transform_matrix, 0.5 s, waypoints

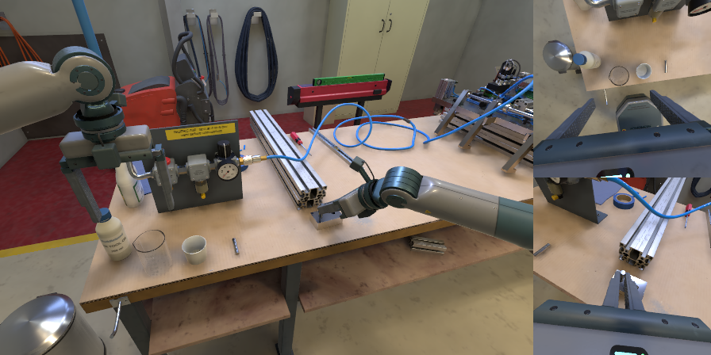R 658 -349 69, 65 26 -71, 37 -93 0, 11. L 602 123 230, 0 0 -100, 0 -100 0, 128. Camera 140 -25 586, 79 -22 -57, -27 -96 0
right matrix: 0.665 0.366 0.651 0.658 0.260 -0.930 0.258 -0.349 0.700 -0.003 -0.714 0.069; gripper: 0.011
left matrix: 1.000 0.001 -0.002 0.602 0.001 -1.000 0.002 0.123 -0.002 -0.002 -1.000 0.230; gripper: 0.128

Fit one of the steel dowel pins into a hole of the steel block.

right matrix: 0.668 0.366 0.648 0.657 0.261 -0.930 0.257 -0.349 0.697 -0.003 -0.717 0.054; gripper: 0.000
left matrix: 1.000 0.001 -0.002 0.601 0.001 -1.000 0.002 0.123 -0.002 -0.002 -1.000 0.230
